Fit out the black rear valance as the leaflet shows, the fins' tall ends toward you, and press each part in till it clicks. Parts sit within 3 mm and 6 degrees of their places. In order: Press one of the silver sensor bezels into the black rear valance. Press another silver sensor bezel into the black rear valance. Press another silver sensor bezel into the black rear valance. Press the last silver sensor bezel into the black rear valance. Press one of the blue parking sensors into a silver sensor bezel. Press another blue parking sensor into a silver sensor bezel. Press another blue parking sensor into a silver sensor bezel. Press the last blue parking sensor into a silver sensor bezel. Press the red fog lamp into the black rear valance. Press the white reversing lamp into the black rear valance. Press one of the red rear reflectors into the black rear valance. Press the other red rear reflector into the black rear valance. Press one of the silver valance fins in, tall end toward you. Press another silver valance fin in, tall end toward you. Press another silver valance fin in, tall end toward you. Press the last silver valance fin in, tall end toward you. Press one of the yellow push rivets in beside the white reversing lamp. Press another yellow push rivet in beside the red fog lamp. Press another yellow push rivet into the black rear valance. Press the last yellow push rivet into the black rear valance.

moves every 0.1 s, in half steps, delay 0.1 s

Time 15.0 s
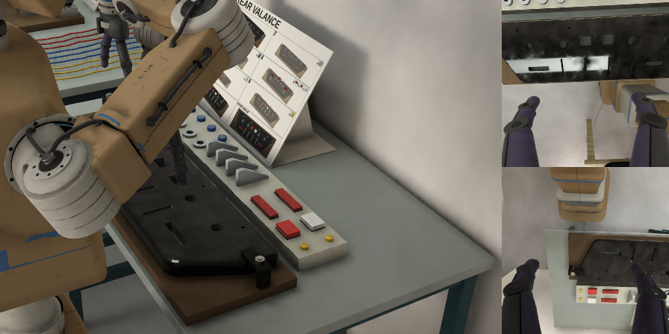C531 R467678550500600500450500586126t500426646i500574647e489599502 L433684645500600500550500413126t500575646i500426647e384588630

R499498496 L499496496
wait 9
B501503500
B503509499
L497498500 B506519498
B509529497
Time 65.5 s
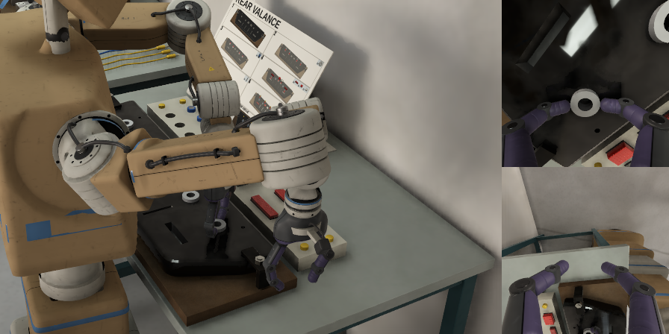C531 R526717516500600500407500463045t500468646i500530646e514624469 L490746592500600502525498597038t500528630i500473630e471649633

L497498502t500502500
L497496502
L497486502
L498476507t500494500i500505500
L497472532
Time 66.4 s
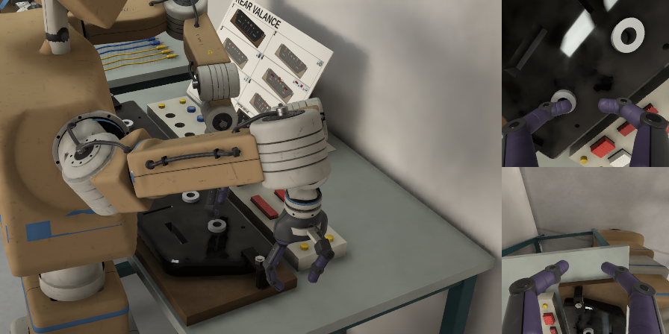C531 R526717516500600500407500463045t500468646i500530646e514624469 L490741604501600502525498597032t500524630i500475630e468645644

L496498610t500502501i500500501e465486571
L496496610t500499500i500503499
L496498610t500500501i500499501
L496500610t500499500
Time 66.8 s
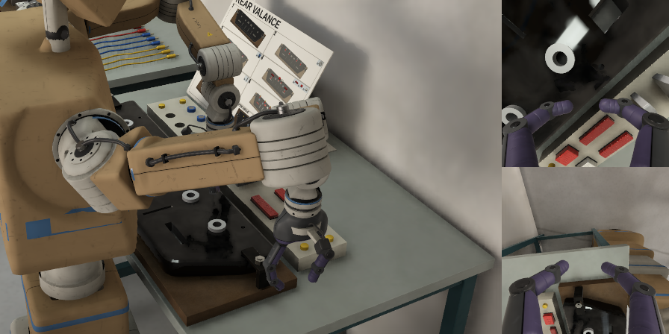C531 R526717516500600500407500463045t500468646i500530646e514623469 L490741626501600502526498597032t500525630i500477630e461642661

L496498610500500500500
L496496610
L498496608
L499498610500500500500
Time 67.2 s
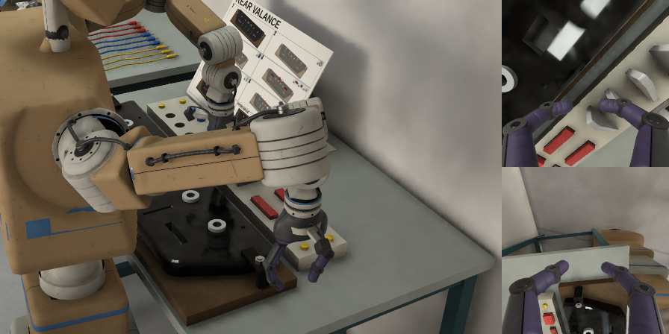C531 R526717516500600500407500463045t500468646i500530646e514624469 L489741648500600501526499597032t500525630i500476631e451642673

L498498606e474494522
L497498607e477504519
L498496606e478516521
L497496607e485524516
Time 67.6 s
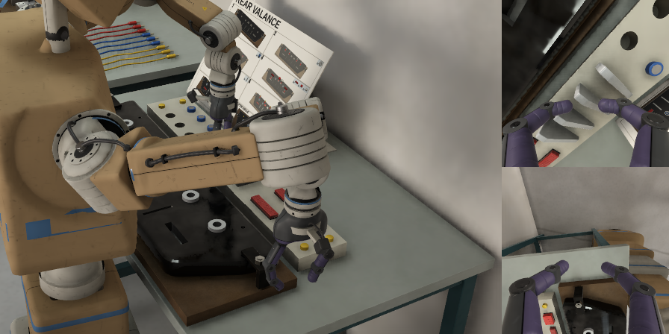C531 R526717516500600500407500463045t500468646i500530646e514623469 L489741674500600500526500597032t500524630i500476631e442643680

L495502608500500500500e496524505
L498516596e511534494
L498532578e520548487
L498538544
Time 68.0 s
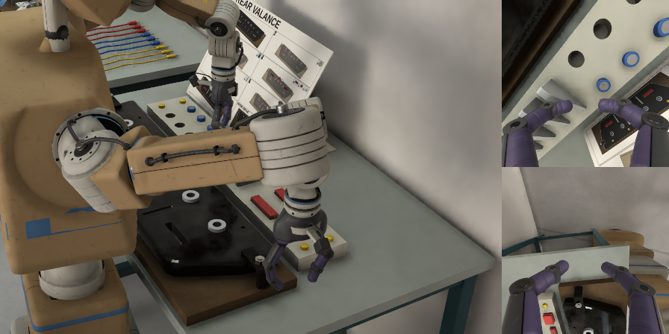C531 R526717516500600500407500463045t500468646i500530646e514624469 L489743695500600499526501597032t500524630i500476631e443649681

L497536517
L498522501
L499506498
hold
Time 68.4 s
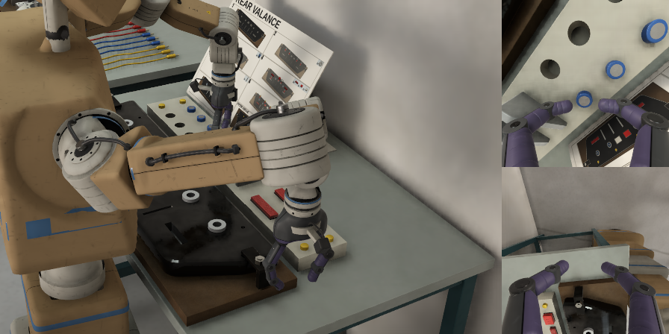C531 R526717516500600500407500463045t500468646i500530646e514624469 L489750699500600500526500597032t500524630i500476631e444654680

hold
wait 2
L498496494
hold
L498496494
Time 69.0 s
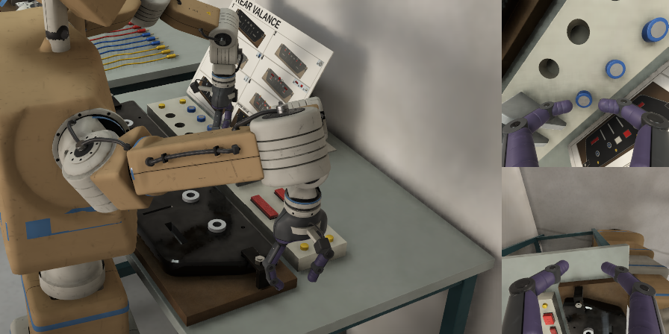C531 R526717516500600500407500463045t500468646i500530646e514624469 L489750699500600500526500597032t500524630i500476631e444654680

hold
hold
hold
L496508498
L494520499t500495500i500505500
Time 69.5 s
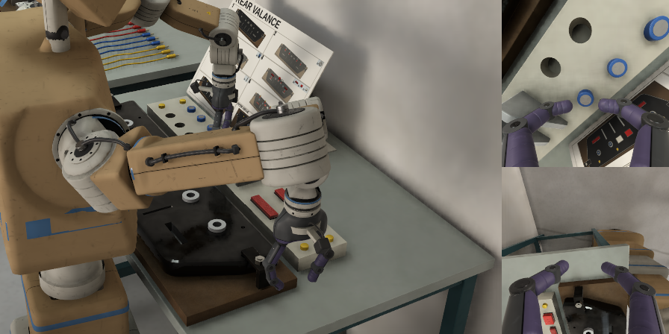C531 R526717516500600500407500463045t500468646i500530646e514624469 L489750699500600500526500597032t500524630i500476631e444654680

L494518499
L496510498i500505500
Lt500498500i500505500
Lt500498500i500505500
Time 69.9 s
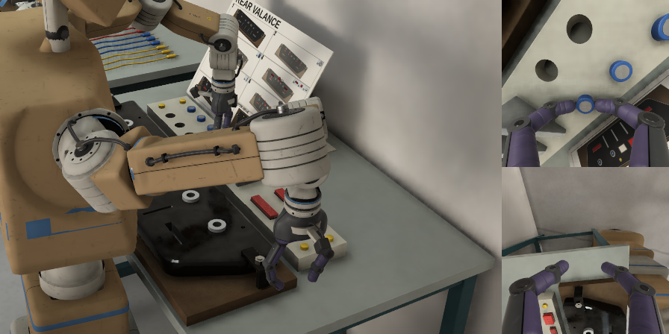C531 R526717516500600500407500463045t500468646i500530646e514624469 L489754699500600500526500597022t500520630i500481631e445656679

Lt500497500i500502500
Lt500500499i500503498
Lt500498498i500506496
Lt500496497i500510495
L496488498t500495497
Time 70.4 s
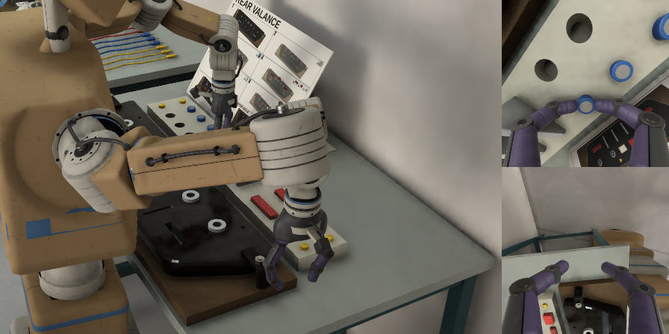C531 R526717516500600500407500463045t500468646i500530646e514624469 L489754699500600500526500597019t500519630i500483630e445656679

L496478498t500494497i500510496
L498460497
L496448495t500494498
L497434485
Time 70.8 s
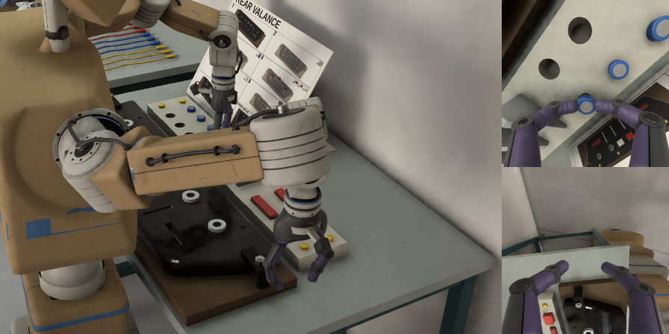C531 R526717516500600500407500463045t500468646i500530646e514624469 L489750699500600500526500597018t500519629i500484630e444654680

L496428468
L497438435
L498456410
L497476395
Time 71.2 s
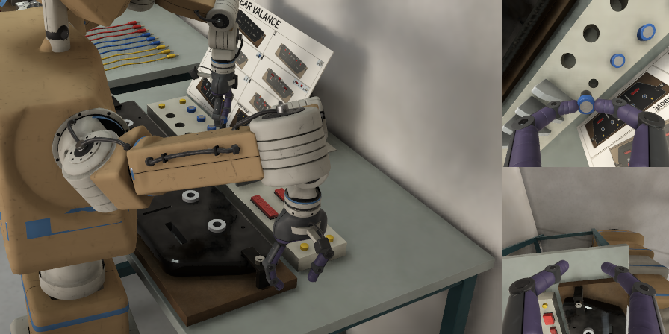C531 R526717516500600500407500463045t500468646i500530646e514624469 L489737692501600501526499597018t500519630i500484630e440645683

L497488388
L498496390e526496481
L498498390e532494476
L498498390e537488470
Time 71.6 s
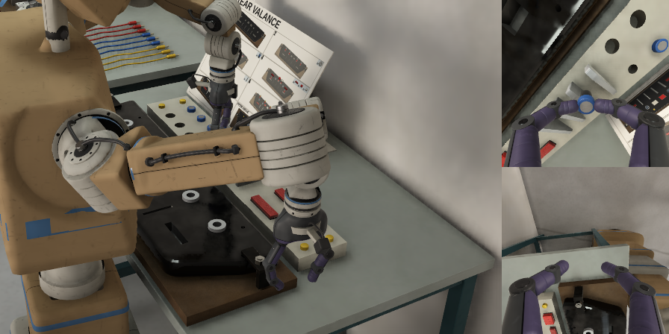C531 R526717516500600500407500463045t500468646i500530646e514624469 L489734670500600501526499597018t500519630i500484630e441643681

L497498388e541488465
L498498390
L498498390
L498498390
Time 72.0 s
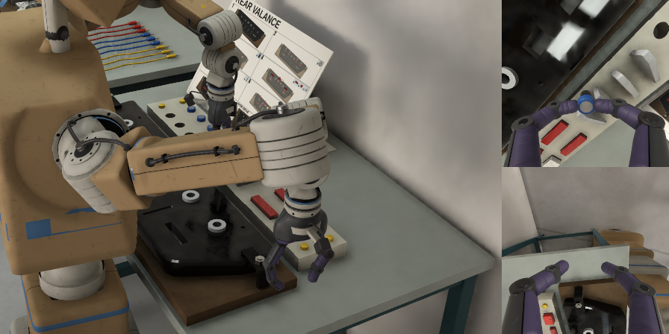C531 R526717516500600500407500463045t500468646i500530646e514624469 L489734648500600501526499597018t500519630i500484630e449641674

L498498390497502500500e547496443
L497498388e547488433
L496496391e545492427
L498498392e543504426
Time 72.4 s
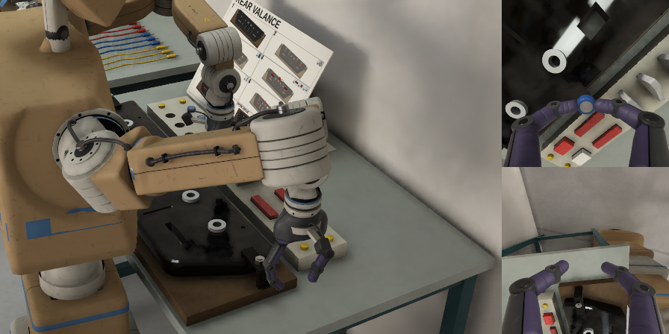C531 R526717516500600500407500463045t500468646i500530646e514624469 L489734622500600500526500596018t500519630i500484630e462640658

L497498395e537508423
L497502398497500500500e532510422
L497506408
L497510428
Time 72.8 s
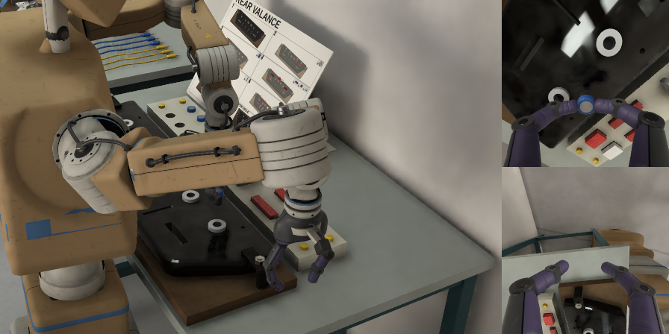C531 R526717516500600500407500463045t500468646i500530646e514624469 L490734603500600500526500596018t500519630i500484630e467641645

L497514455
L499508481
hold
hold
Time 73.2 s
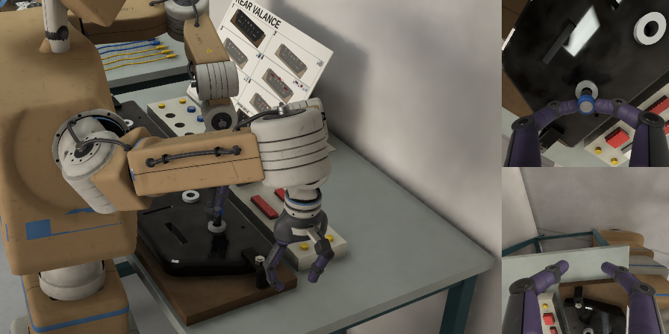C531 R526717516500600500407500463045t500468646i500530646e515623469 L490737592500600499526501596018t500519630i500484630e470644636

L496498501
hold
L497502502
L495506504
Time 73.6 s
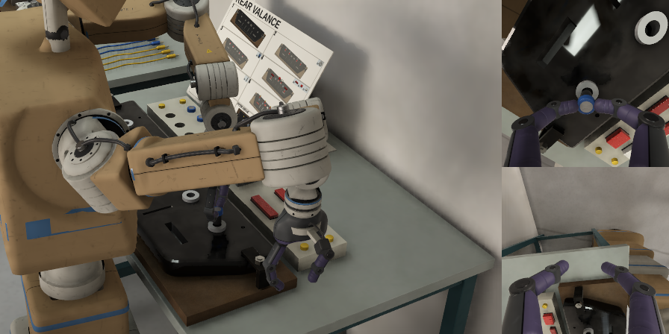C531 R526717516500600500407500463045t500468646i500530646e515624469 L490737592500600499526501596018t500519630i500484630e470644636

L495508504
L497506502
L498504501
hold
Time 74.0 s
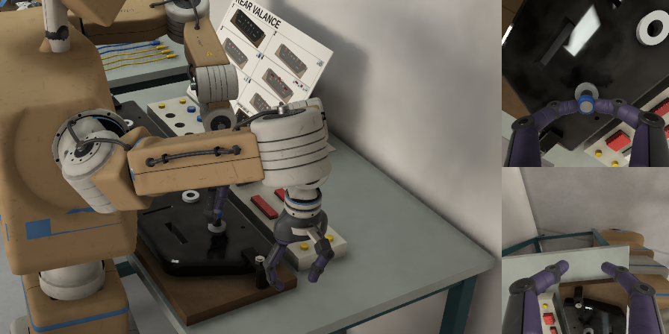C531 R526717516500600500407500463045t500468646i500530646e515624469 L489739592500600499526501596018t500519630i500484630e470645637

hold
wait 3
L496498505
hold
hold
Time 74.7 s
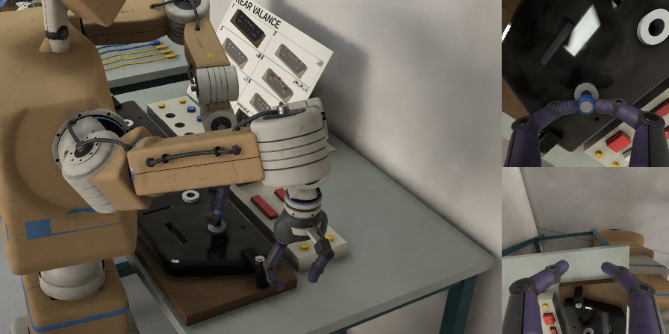C531 R526717516500600500407500463045t500468646i500530646e515624469 L489739592500600499526501596018t500519630i500484630e470646637

hold
L496508501
L496516501
L497520502
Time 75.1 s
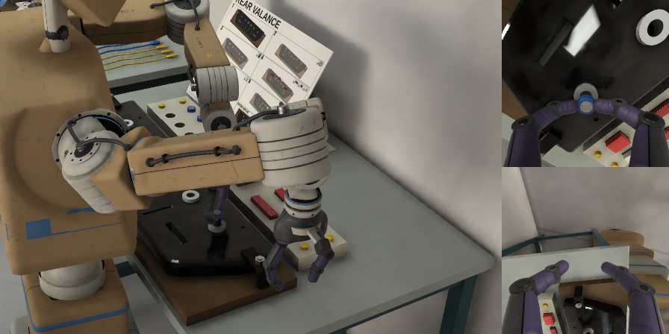C531 R526717516500600500407500463045t500468646i500530646e515624469 L489741592500600499526501596018t500519630i500484630e470647637

L498516501t500495498i500508497
L498510501t500498499i500503499
Lt500501500i500499500
L497486502t500504500i500497500
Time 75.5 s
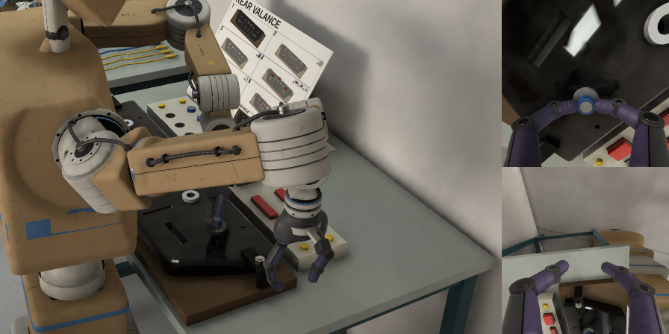C531 R526717516500600500407500463045t500468646i500530646e515624469 L489744592500600499526501596018t500518630i500484631e470649636

L494474499t500506500i500496499
L493480483t500507500i500493499
L489492468t500503500
L491506474i500496500
